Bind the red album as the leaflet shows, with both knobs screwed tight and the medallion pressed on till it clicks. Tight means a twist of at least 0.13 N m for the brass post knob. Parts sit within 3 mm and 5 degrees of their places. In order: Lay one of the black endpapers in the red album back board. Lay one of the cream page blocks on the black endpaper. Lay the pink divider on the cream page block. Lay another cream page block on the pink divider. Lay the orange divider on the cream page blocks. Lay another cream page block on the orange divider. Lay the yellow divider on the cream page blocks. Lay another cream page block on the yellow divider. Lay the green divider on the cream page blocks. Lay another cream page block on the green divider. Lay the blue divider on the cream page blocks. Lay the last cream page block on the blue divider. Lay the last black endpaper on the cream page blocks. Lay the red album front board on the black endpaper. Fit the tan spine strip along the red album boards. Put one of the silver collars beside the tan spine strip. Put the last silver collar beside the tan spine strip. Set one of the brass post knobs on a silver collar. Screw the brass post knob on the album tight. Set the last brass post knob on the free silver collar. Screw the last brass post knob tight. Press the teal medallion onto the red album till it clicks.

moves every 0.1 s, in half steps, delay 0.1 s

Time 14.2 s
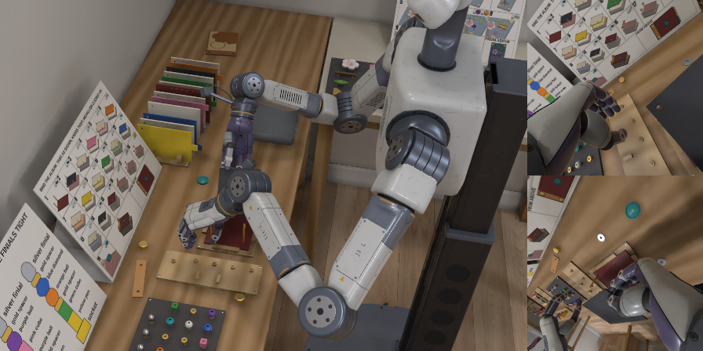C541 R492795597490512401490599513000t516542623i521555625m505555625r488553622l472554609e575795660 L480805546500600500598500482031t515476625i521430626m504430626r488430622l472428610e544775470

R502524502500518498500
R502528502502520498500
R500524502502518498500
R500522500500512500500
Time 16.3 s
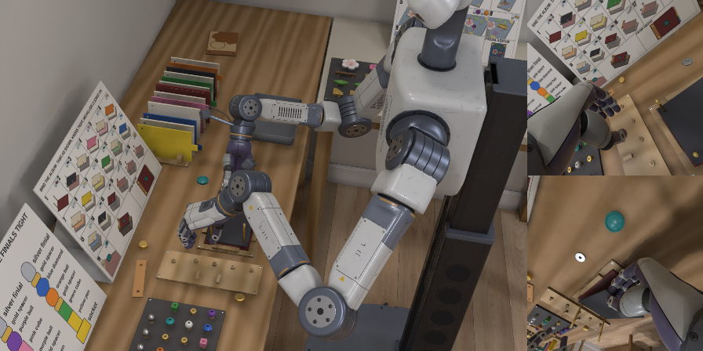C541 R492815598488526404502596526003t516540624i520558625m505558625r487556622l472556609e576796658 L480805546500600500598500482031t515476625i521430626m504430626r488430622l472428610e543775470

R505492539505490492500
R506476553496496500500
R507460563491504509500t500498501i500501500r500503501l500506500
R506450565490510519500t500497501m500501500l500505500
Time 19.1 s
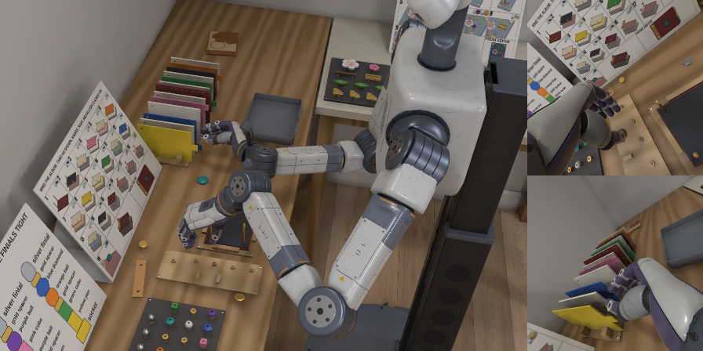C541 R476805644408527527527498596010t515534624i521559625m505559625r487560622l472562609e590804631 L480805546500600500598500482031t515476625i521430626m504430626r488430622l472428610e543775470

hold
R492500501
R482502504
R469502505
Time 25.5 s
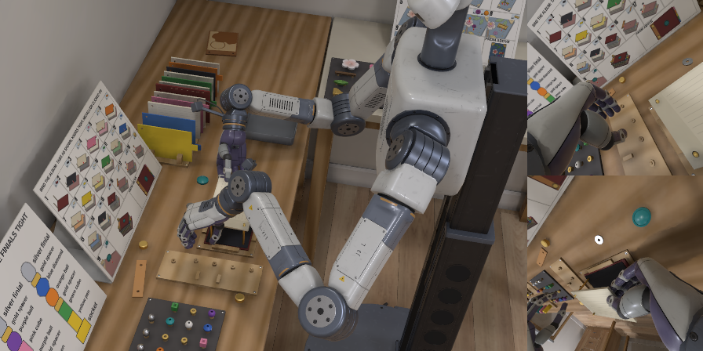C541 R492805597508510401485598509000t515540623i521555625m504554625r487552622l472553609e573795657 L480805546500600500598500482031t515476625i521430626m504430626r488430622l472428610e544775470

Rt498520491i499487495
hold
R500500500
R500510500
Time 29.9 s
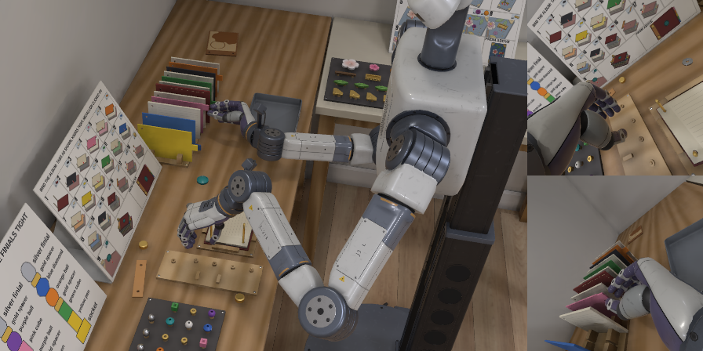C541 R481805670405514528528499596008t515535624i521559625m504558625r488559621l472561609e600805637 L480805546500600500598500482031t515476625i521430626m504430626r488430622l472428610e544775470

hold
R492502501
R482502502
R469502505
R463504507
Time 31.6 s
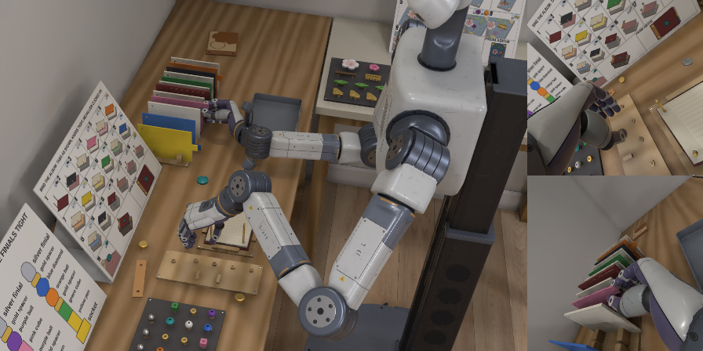C541 R473804671405514528528498596000t516542623i520555624m504555625r488555622l472554609e592804637 L480805546500600500598500482031t515476625i521430626m504430626r488430622l472428610e544775470

R522386496e499494554
R531372493i500489496m500495498r501498499e491488578
R533378487494496501500e491488561
R530398476486490505500i500488495r501500500e495492534
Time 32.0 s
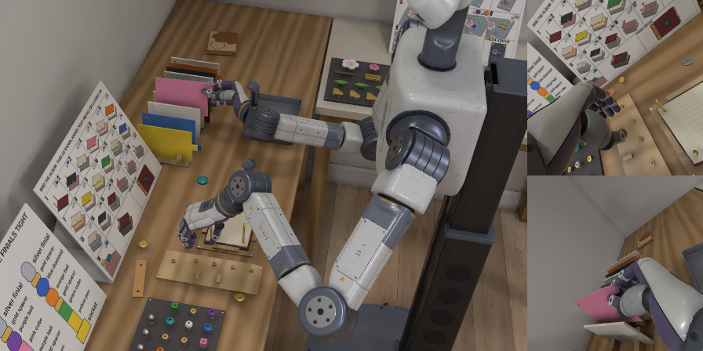C541 R476785670405514528528499596000t516543623i520556625m504554624r488553621l472554609e592803645 L480805546500600500598500482031t515476625i521430626m504430626r488430622l472428610e544775470

R524438458471478508500e509498515
R521472442459470511500e524502506
R518498435451464512500e534506499
R518502433449462512500e539506495
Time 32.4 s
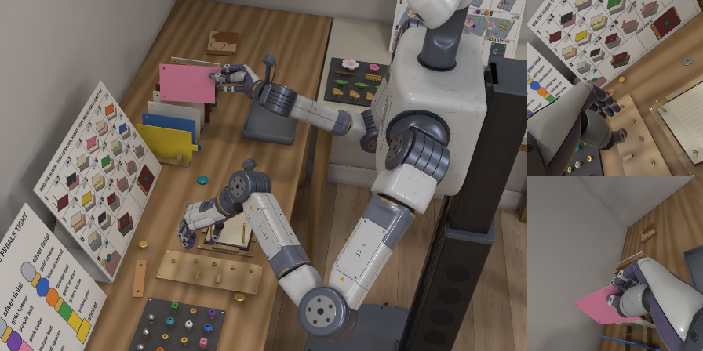C541 R481771662402514513515516597000t516542623i522555625m504554624r488554621l472554609e593802650 L480805546500600500598500482031t515476625i521430626m504430626r488430622l472428610e544775470

R516506435449462508500e536504501
R515506437452462502500e527500508
R513508443453460490500e512494523
R511510445456458480500e497490534
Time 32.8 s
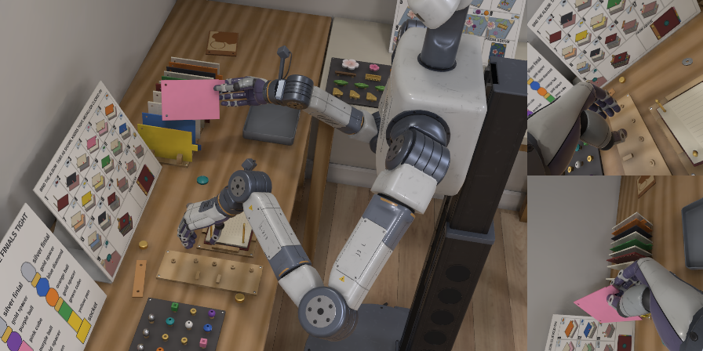C541 R485772648402508485490549587000t516542623i522555625m504554624r489554621l472554609e600803650 L480805546500600500598500482031t515476625i521430626m504430626r488430622l472428610e544775470

R508512449458456476500e484488541
R508514451460456474500e481488538
R508514451458456472500e475488536
R508516449460456471500
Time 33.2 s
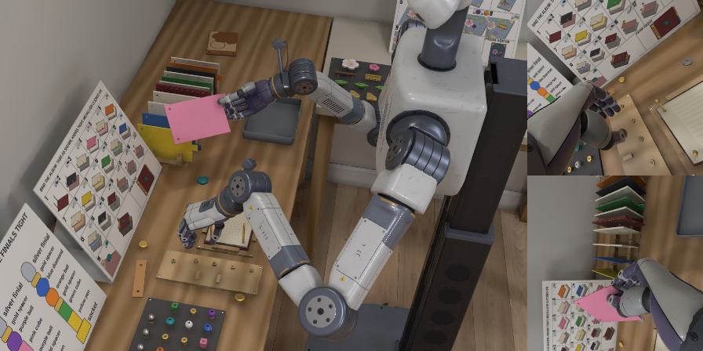C541 R487774637412512455478574564000t516542623i522555625m504554624r489554621l472554609e598801656 L480805546500600500598500482031t515476625i521430626m504430626r488430622l472428610e544775470

R507526440464456471500
R506538432470454471500
R503552422476450470500
R504564412482448470500e461488515
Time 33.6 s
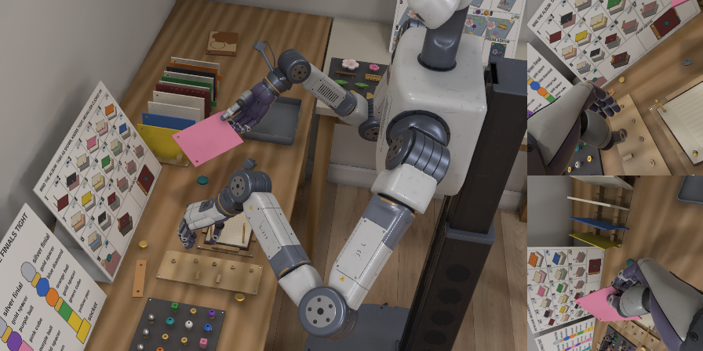C541 R489779624431513428479591536000t516542623i522555625m504554624r489554621l472554609e593800660 L480805546500600500598500482031t515476625i521430626m504430626r488430622l472428610e544775470

R502570408486446471500e453486510
R502570408488448473500t500517492r499500500e448488498
R502558424490456477500
R503542444493468483500
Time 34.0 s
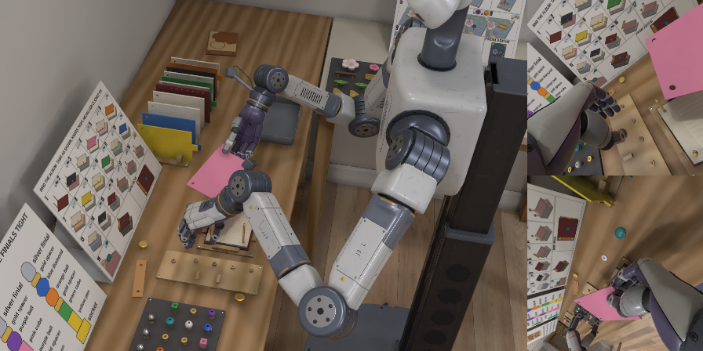C541 R491792605463514408487597520000t516542623i522555625m504554624r488554621l472554609e585798661 L480805546500600500598500482031t515476625i521430626m504430626r488430622l472428610e543775470

R503524468497482490500
hold
R500502498
R500500502500500500500
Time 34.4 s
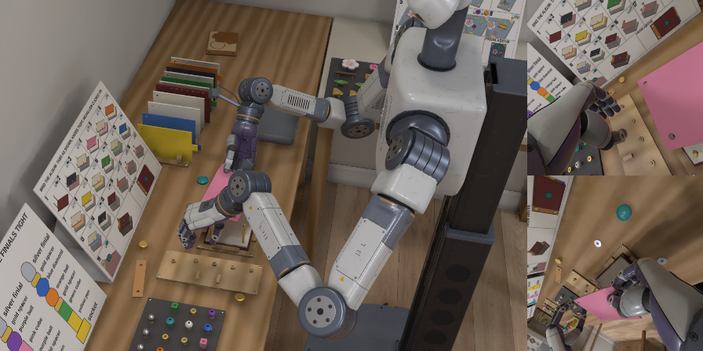C541 R492798597478513403492599515000t516542623i522555625m504555625r487554621l472554609e580797658 L480805546500600500598500482031t515476625i521430626m504430626r488430622l472428610e544775470

hold
R498502500500498500500
R498506500500492498500
R498510500502488496500
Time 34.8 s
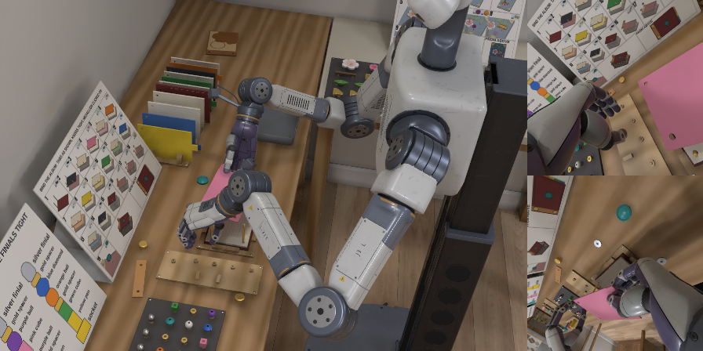C541 R492798598479513403492599515000t516542623i522555625m504555625r487554621l472554609e580797658 L480805546500600500598500482031t515476625i521430626m504430626r488430622l472428610e544775470

R500514500503484494500
R500516500503482494500
R500514500503484494500
R498514500502490496500
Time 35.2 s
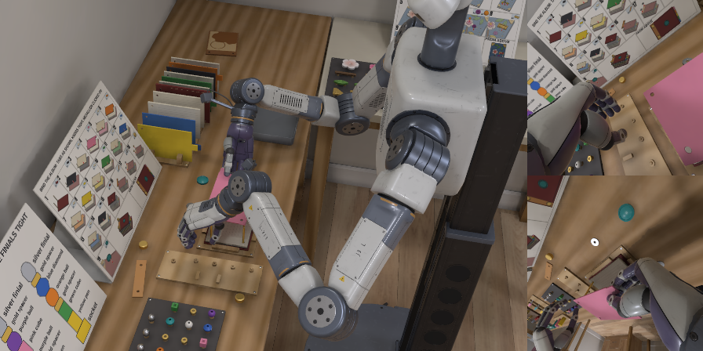C541 R492801597490515402494599516000t516542623i522555625m504555625r487554621l472554609e576795659 L480805546500600500598500482031t515476625i521430626m504430626r488430622l472428610e544775470

R500516500
R500518500
R500518500
R500512500
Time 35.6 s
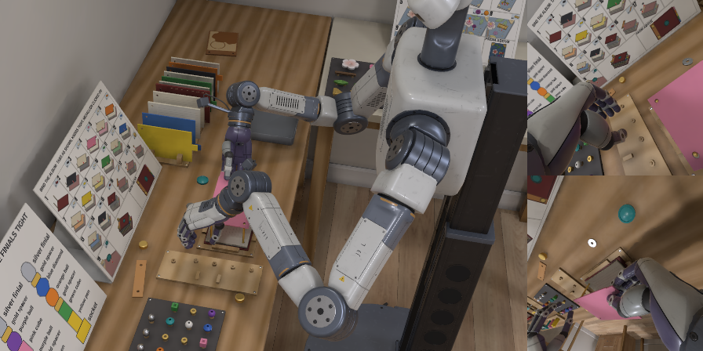C541 R492804597494516402495599516000t516542623i522555625m504555625r487554621l472554609e574795659 L480805546500600500598500482031t515476625i521430626m504430626r488430622l472428610e544775470

hold
hold
hold
R500510500
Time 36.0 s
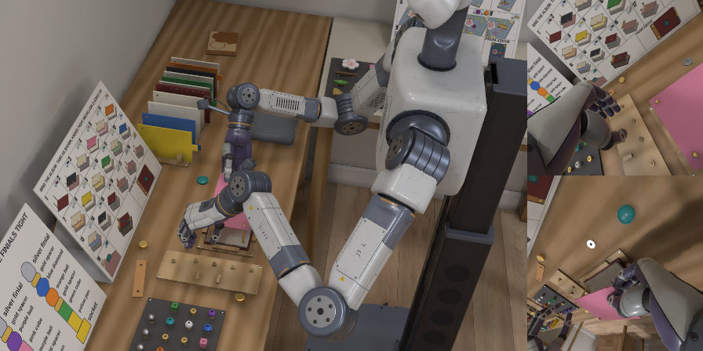C541 R492805597494516402495599516000t516542623i522555625m504555625r487554621l472554609e575795659 L480805546500600500598500482031t515476625i521430626m504430626r488430622l472428610e544775470

R500524500t500512495i499491496m500496498r500499500
R500536500t500504499i500497499m500499500
R500540500502500498500t500499500i500501500m500501500r500501500l500501500
R500534500509500493500t500499500i500502500m500502500r500502500l500502500
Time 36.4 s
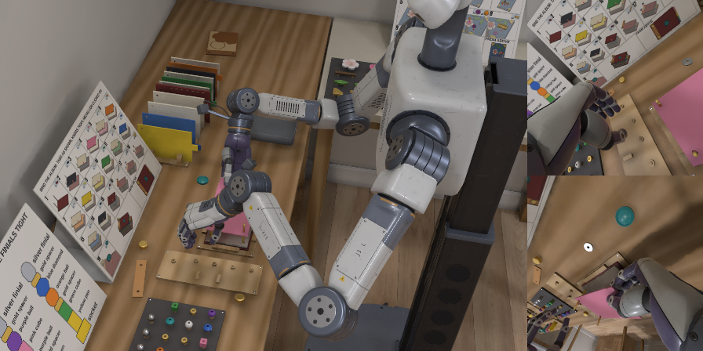C541 R492810597494516402495598517000t516541623i522555625m504555625r487554621l472554609e576796659 L480805546500600500598500482031t515476625i521430626m504430626r488430622l472428610e544775470

R500526498517500489500i500501500m500501500r500501500l500501500
R500516502523500486500t500499500i500502500m500501500r500502500l500502500
R499510508523498484500i500501500m500501500
R502502522517498489500i500499500
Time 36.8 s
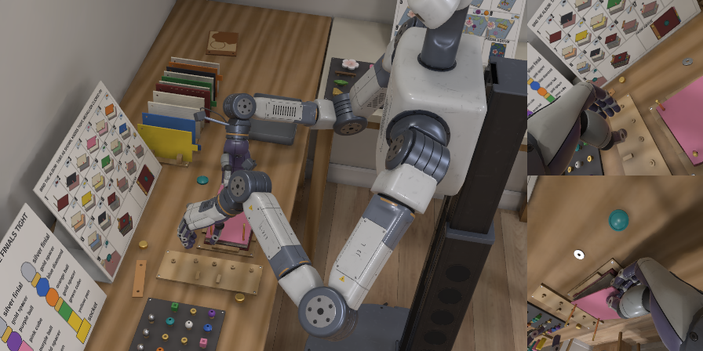C541 R492815598496529405504596529003t516539623i522558625m504557625r487557621l472556609e572794659 L480805546500600500598500482031t515476625i521430626m504430626r488430622l472428610e544775470

R505494541506500495500i500499500
R507474559496502502500
R508454569487504509500
R508452565490514523500t500499500m500501500r500502500l500503500
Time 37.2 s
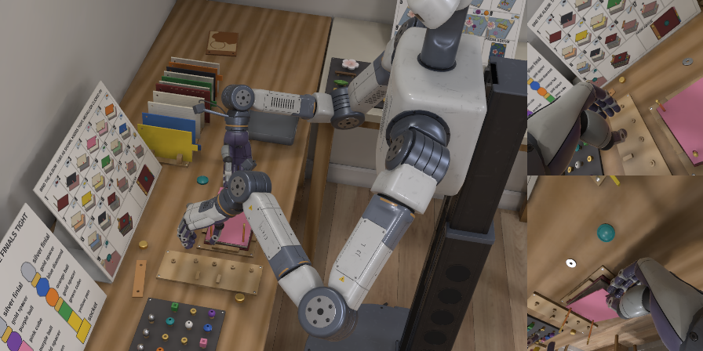C541 R493812606496531405505595530003t516539623i522557625m504558625r487557621l472556609e572793662 L480805546500600500598500482031t515476625i521430626m504430626r488430622l472428610e544775470

R507462559495526536500t500497500i500501500l500506500
R508472549502534544500t499496500i500502500r500502500
R508476545504538551500t499497501m500501500
R509478541506540553500t499498501
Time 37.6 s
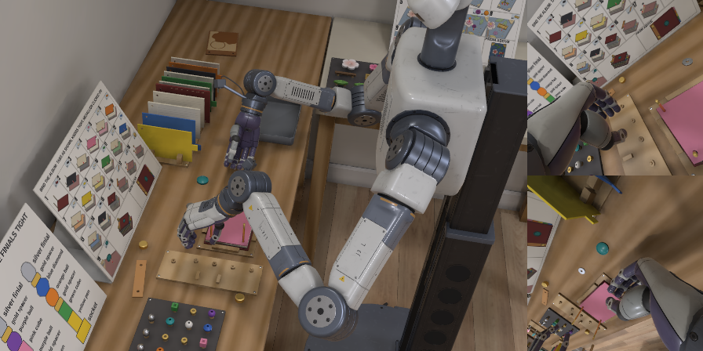C541 R494805617473525407486595529007t516536623i522558625m504558625r487559621l472562609e586794668 L480805546500600500598500482031t515476625i521430626m504430626r488430622l472428610e544775470

R508480543506540551500i499501501
R506482543508540549500t500499500
R502486542512540547500
R500490544521540540500
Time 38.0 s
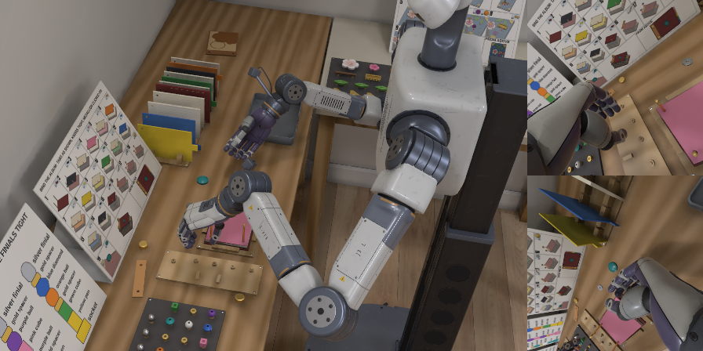C541 R494800626443515419465584540010t515535624i521560626m504559625r487560621l472562609e607798665 L480805546500600500598500482031t515476625i521430626m504430626r488430622l472428610e544775470

R496494546531544533500
R494500546538546525500
R492502547540548522500e528516412
R490504547540546522500e518508433
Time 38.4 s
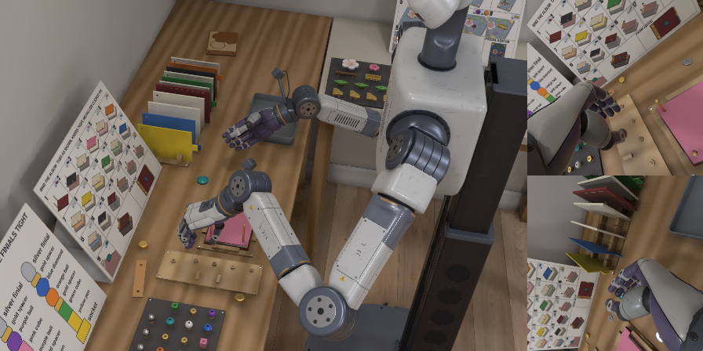C541 R493799636420514442464565567010t515534624i521560626m504559625r487560621l472562609e619802651 L480805546500600500598500482031t515476625i521430626m504430626r488430622l472428610e544775470

R488504547540546522500e507506440
R484508545541546518500e491508437
R480510544543550512500e474510434
R474514542542552506500e455510422
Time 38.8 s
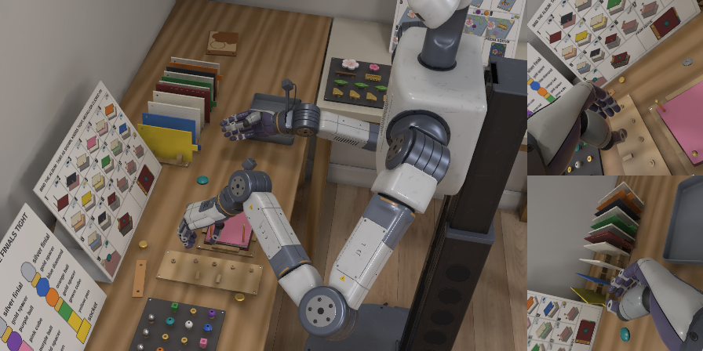C541 R490800647405515474481539590010t515534624i521560626m504559625r487560621l472562609e621803639 L480805546500600500598500482031t515476625i521430626m504430626r488430622l472428610e544775470

R470518544542552502500e439510441
R464522543540550499500e424508475
R462518543538548499500e416506515
R465514539530538501500e421502531
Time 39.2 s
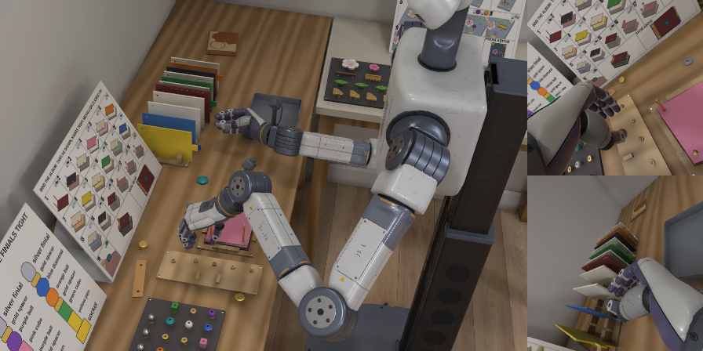C541 R484804657402516511513511599010t515534624i521560626m504559625r487560621l472562609e611805629 L480805546500600500598500482031t515476625i521430626m504430626r488430622l472428610e544775470

R471508530522524500500e439498535
R482504519512512499500e464498525
hold
hold
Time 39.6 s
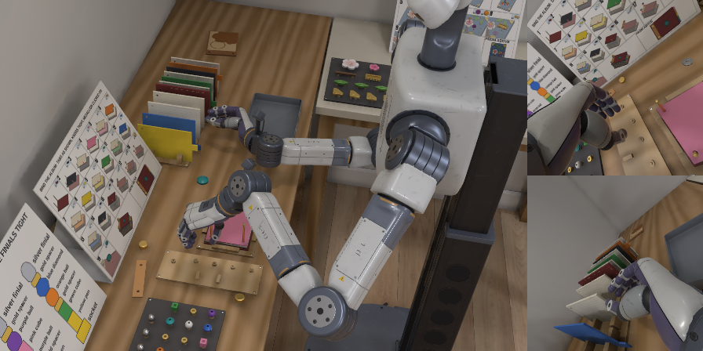C541 R479805663405513527527498596010t515534624i521560626m504559625r487560621l472562609e599805635 L480805546500600500598500482031t515476625i521430626m504430626r488430622l472428610e544775470

hold
R492502501
R482504502
R469504505
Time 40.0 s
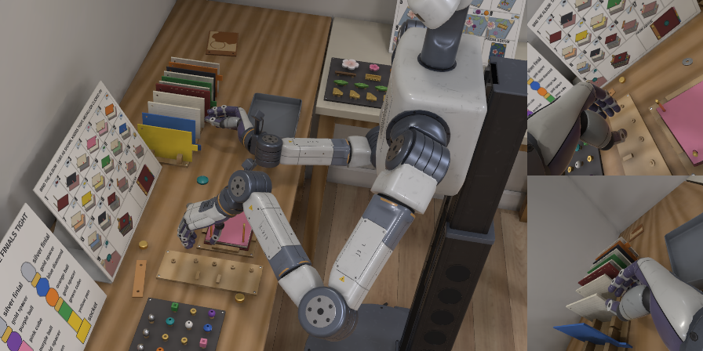C541 R479805663405514527527498596010t515534624i521560626m504559625r487560621l472562609e598805636 L480805546500600500598500482031t515476625i521430626m504430626r488430622l472428610e543775470

R463504505
R465502505
R476502504i500499499m500501500r500499500l500498500
R486500503t501506499i500495499m500499500
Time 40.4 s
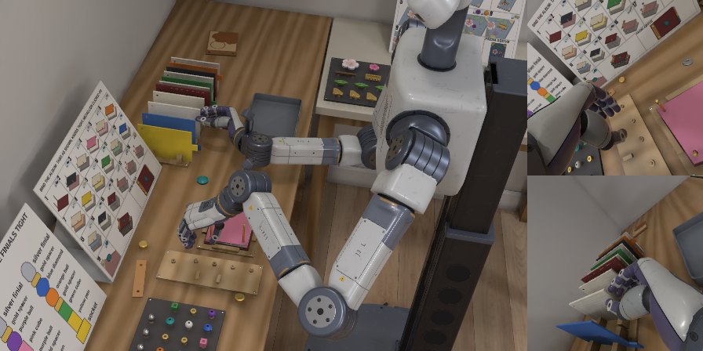C541 R472806664405513527527498596010t515534624i521560626m504559625r487560621l472562609e592804636 L480805546500600500598500482031t515476625i521430626m504430626r488430622l472428610e544775470

Rt500502500i500498500
Rt501507498i500496499r500499500
Rt500502501i500497500m500496500r500495500l501494500
Ri500496500m500496500
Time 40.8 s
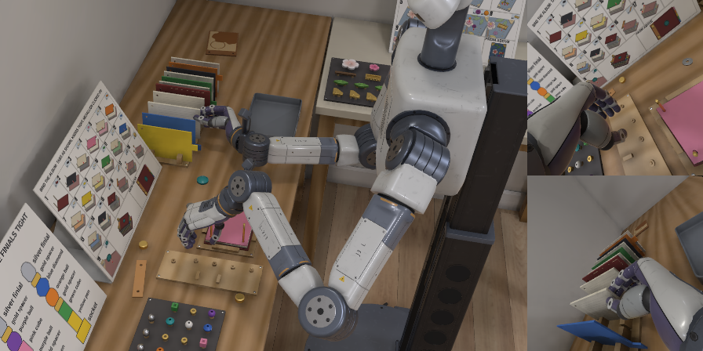C541 R471806664405514527527498596004t515538623i521556625m504558625r487558621l472560609e590804636 L480805546500600500598500482031t515476625i521430626m504430626r488430622l472428610e544775470

Rt499496501i500501500m500496500r500495500l500494500
R500494500m500495500r500499500
R500484500t501509497i500496498m500499499r500498499l500497500
R504456498t502520494i500490497m500497498r501497499
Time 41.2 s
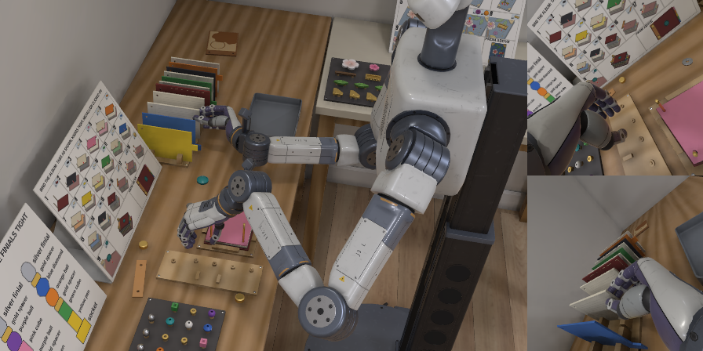C541 R471805665405514527527498596005t515535625i521556625m504554626r487555622l472553610e590804636 L480805546500600500598500482031t515476625i521430626m504430626r488430622l472428610e544775470

R510426499t503527489i499486495m500495496r501496498e501498516
R522392496i499486495m501493496r501495498e496494550
R531374495e490490573
R533376489494496499500i499485494r500498499e483486581
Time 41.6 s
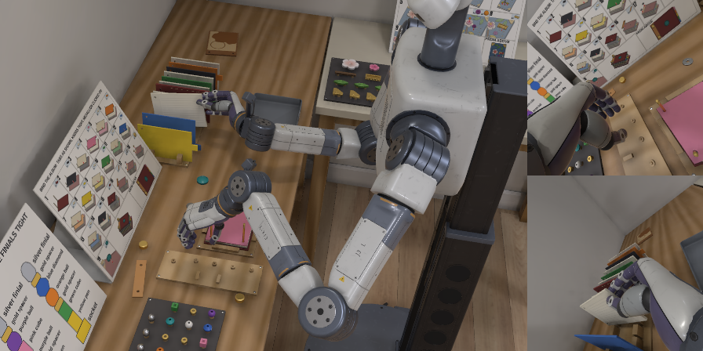C541 R474789664405514528528498596000t516540624i521555625m504554624r488553621l473552610e590804639 L480805546500600500598500482031t515476625i521430626m504430626r488430622l472428610e544775470

R532392481488490499500e484484569
R527430466476476500500e502492542
R524466452464464501500e525502512
R521492444456458500500e539508493
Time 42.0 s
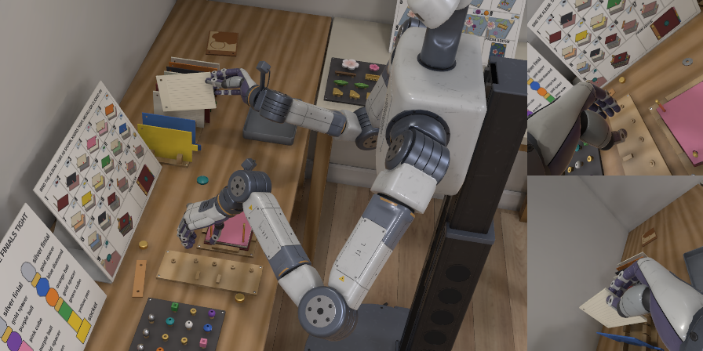C541 R479772659403517516518509598000t516540624i521555626m505554624r488552621l473552610e588801651 L480805546500600500598500482031t515476625i521430626m504430626r488430622l472428610e544775470

R519498441454456500500t501523490i499484493m500494498r500499500
R517502443454454498500
R515506445454454496500
R514508449455456488500e513492535
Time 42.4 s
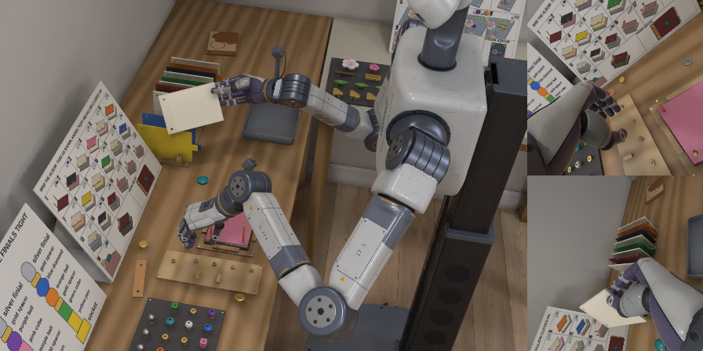C541 R483772646403517481489539591000t515540624i519555625m505554625r487553621l473552610e595802651 L480805546500600500598500482031t515476625i521430626m504430626r488430622l472428610e544775470

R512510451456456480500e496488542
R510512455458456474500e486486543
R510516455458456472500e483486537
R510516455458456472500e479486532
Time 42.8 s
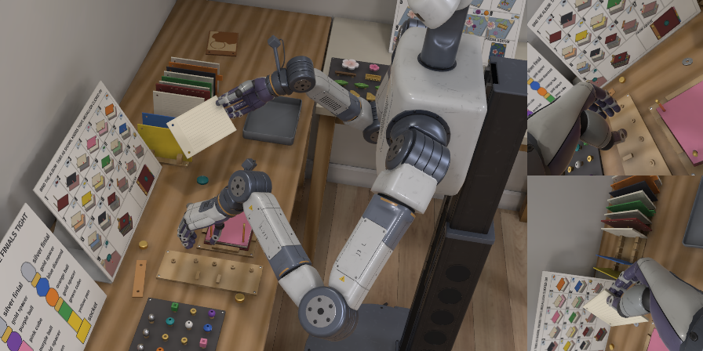C541 R486774635416518449472566570000t515540624i519555625m505554625r487553621l473552610e596800658 L480805546500600500598500482031t515476625i521430626m504430626r488430622l472428610e544775470

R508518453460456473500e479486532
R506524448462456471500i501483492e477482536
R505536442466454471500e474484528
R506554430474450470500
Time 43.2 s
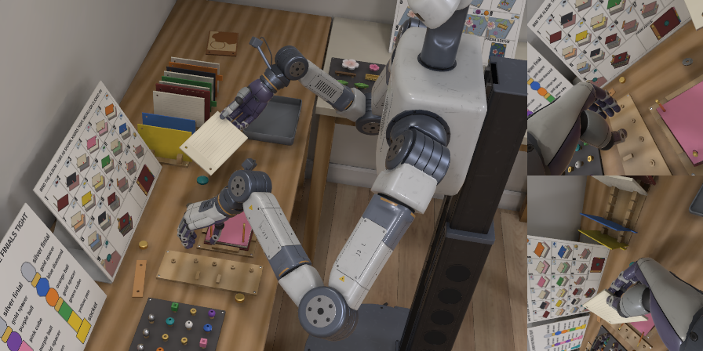C541 R489777624438515423470587540000t515540624i522554625m505554625r487553621l473552610e592798664 L480805546500600500598500482031t515476625i521430626m504430626r488430622l472428610e544775470

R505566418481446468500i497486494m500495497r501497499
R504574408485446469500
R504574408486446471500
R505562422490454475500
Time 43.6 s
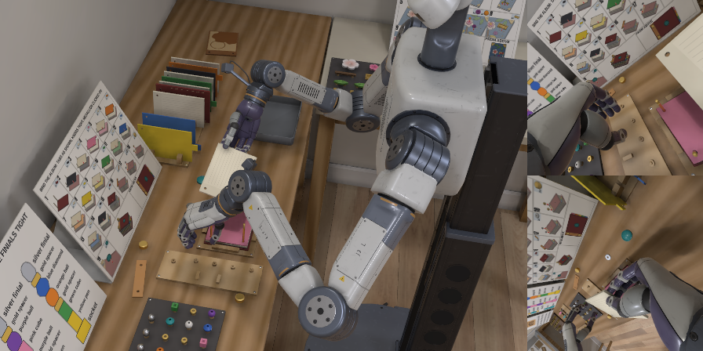C541 R491790607472512405479596519000t515539624i522554625m505554624r488554622l473552610e585796664 L480805546500600500598500482031t515476625i521430626m504430626r488430622l472428610e543775470

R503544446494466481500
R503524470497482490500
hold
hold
